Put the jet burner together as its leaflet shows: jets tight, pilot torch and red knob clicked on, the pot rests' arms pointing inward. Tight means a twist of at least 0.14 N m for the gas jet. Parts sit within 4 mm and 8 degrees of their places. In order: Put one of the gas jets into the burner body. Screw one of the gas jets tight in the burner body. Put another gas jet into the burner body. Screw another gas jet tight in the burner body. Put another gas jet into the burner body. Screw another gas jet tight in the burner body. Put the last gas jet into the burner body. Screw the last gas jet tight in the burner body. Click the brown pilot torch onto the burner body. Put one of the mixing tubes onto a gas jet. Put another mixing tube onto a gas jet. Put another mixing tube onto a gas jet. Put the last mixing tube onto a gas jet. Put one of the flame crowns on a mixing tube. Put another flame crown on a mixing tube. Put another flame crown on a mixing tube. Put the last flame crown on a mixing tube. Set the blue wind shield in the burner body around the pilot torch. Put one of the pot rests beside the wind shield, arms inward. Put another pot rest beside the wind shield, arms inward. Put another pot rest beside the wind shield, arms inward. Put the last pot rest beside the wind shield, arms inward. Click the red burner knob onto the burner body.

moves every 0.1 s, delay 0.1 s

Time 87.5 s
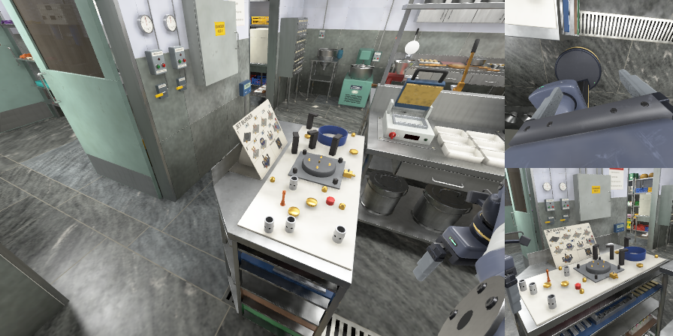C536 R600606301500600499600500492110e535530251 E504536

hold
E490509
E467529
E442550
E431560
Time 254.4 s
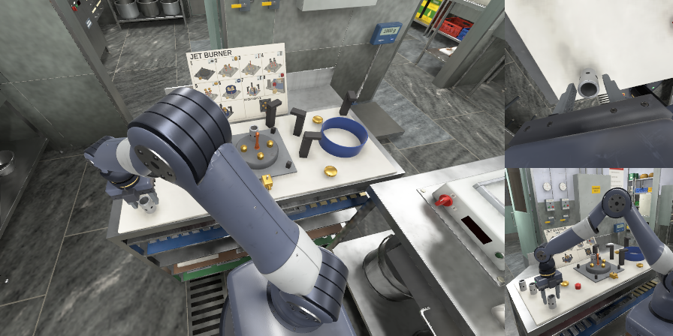C552 R418649332500600499597500523050e480545298 E486552

R501499499500500500460
hold
hold
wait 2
R502492500
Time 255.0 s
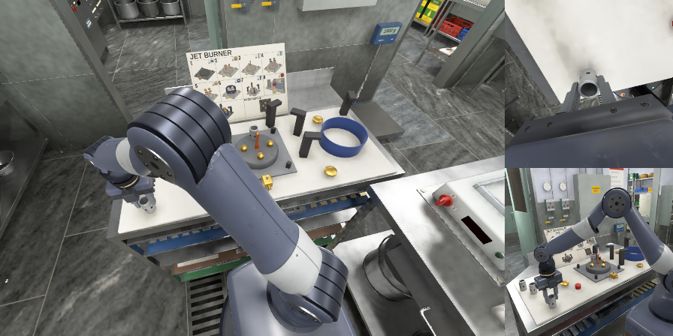C552 R418649332500600500597500523035e480545298 E486552

R505482502
R515471507
R526465513
R537468518
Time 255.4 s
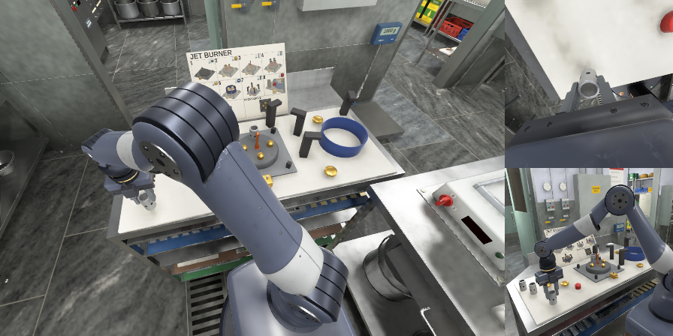C552 R421643334500600499597500523034e485542297 E486552

R544475522
R547483524
R549488525
R550492525
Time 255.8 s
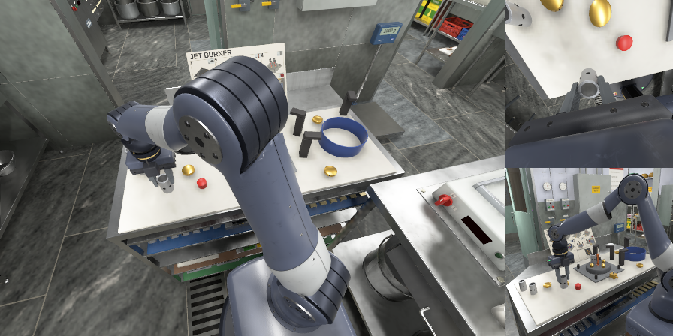C552 R439632343500600499597500523034e498534296 E486552

R550494526501500500500
R550496526
R551497526
R550498525
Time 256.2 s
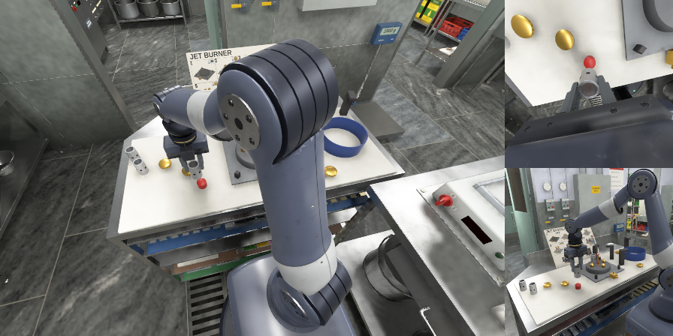C552 R460629353499600500597501523034e509531297 E486552

R550499525
R550500525
R550499525
R549500525
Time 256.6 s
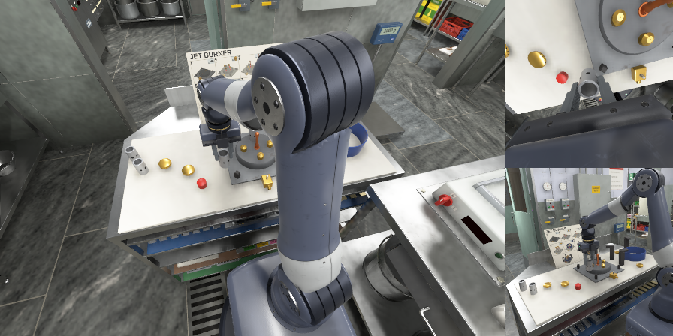C552 R482629364499600499597501523034e516530299 E486552

R549501525
R545502523
R539502520
R526503513
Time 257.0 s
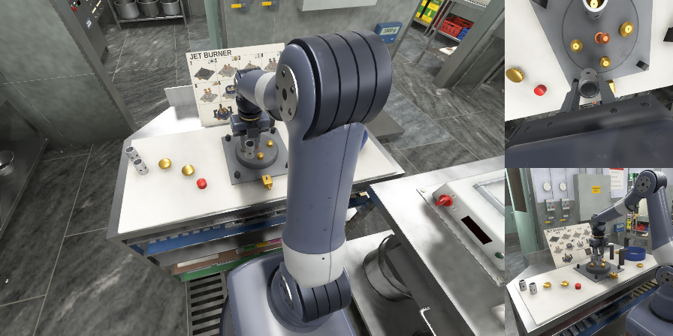C552 R503630374499600499597501523034e522531303 E486552

R514504507
R506503503
hold
hold
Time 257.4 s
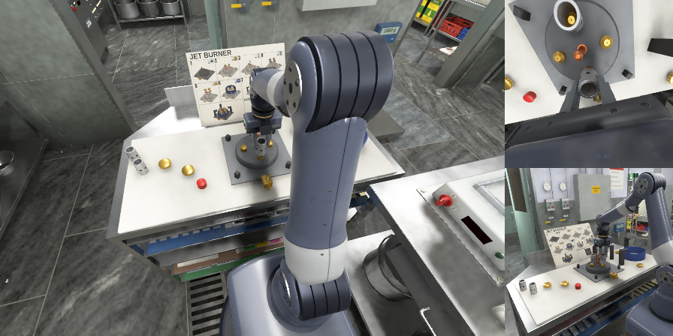C552 R511632378500600499597500523034e524532306 E486552

hold
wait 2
R499499499
hold
hold
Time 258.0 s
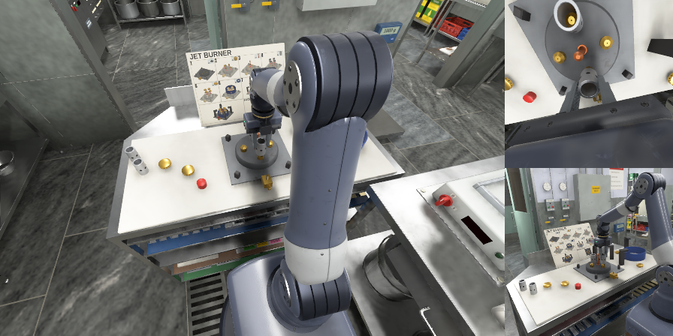C552 R510632378500600499597500523034e524532306 E486552

hold
R501500500
R501501500
R501502500
R501504499
R501505499
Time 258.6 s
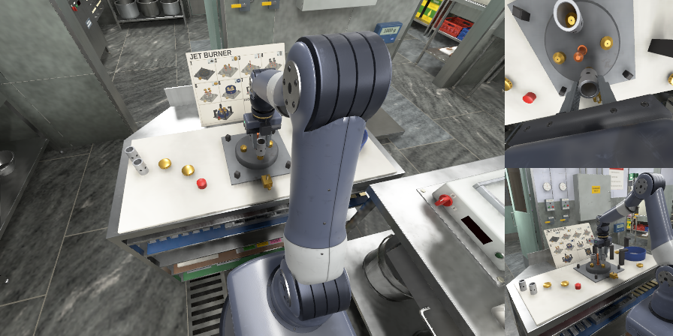C552 R510633378500600499597500523034e524532307 E486552

R500504500
R500504500
R500505499
R501505499
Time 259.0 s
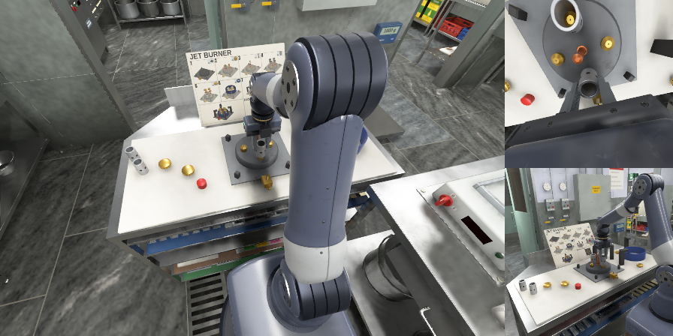C552 R510635379500600499597500523034e524533308 E486552

R501504499
R501504499
R500505499
R500505500
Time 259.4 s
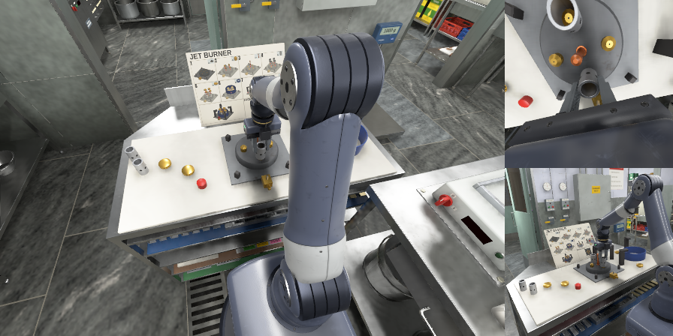C552 R511638378500600499597500523034e524533309 E486552

R501504500
R501503499
hold
hold
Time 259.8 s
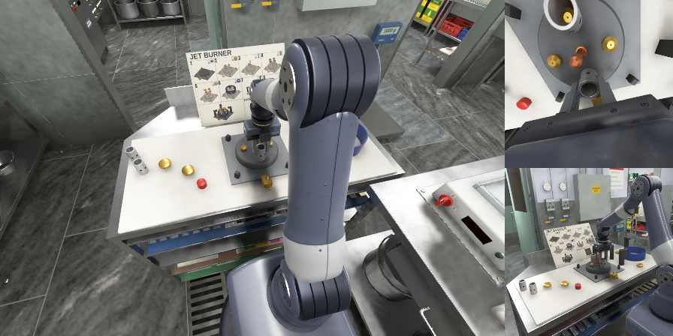C552 R510639379500600500597500523034e523534310 E486552

R501499500
hold
hold
R500499499
R500500499500500500510
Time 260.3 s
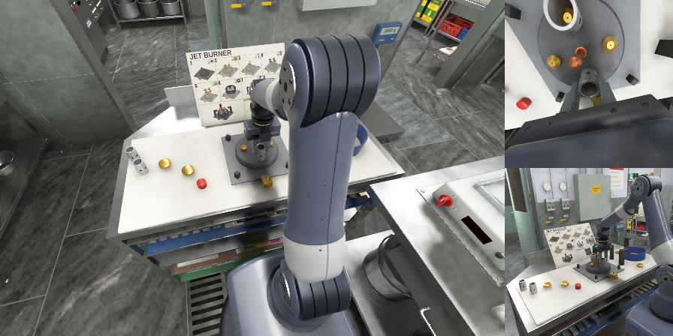C552 R511639379500600499597500523034e523534310 E486552

R500500499500500500509
hold
hold
R501499500
R501495499
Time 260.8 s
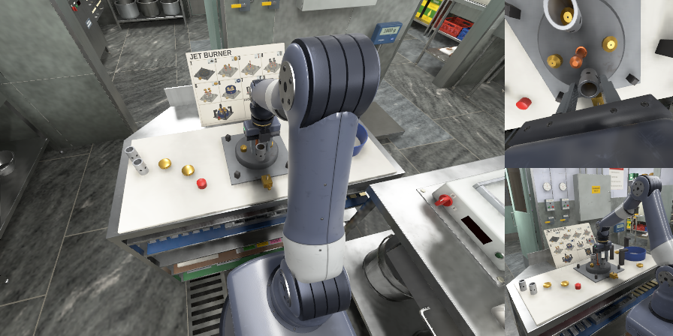C552 R510640379500600499597500523043e523534310 E486552

R501488499
R498475499
R494463499500500500509
R480463497500498500500
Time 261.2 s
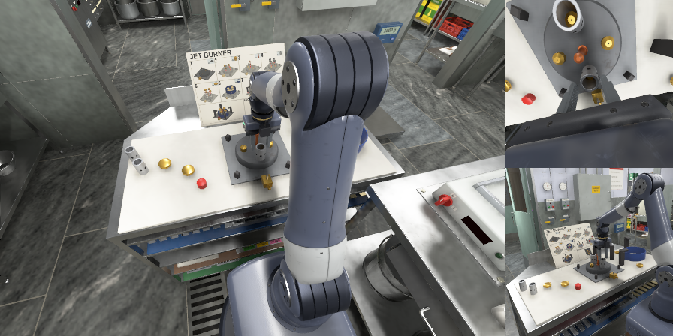C552 R510632378500600499597500523043e524532307 E486552

R463473496500495500500
R452486495500493500500
R448494495500492500500
R447498495500491500500
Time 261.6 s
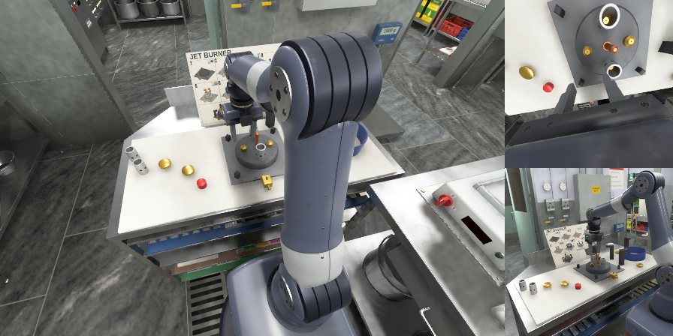C552 R493622377500600500595500531052e520531303 E486552

R447500495500490501500
R448500495500490501500
R448500495500490501500
R448500495500490501500
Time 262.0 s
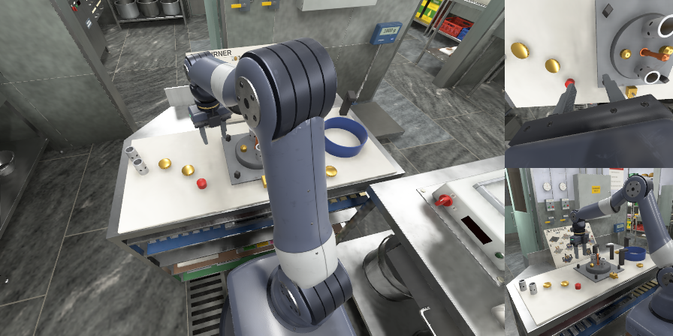C552 R469622376501600500590499545052e511534306 E486552

R447499495500489501500
R448500495500489500500
R449501495500490500500
R449503495500490501500
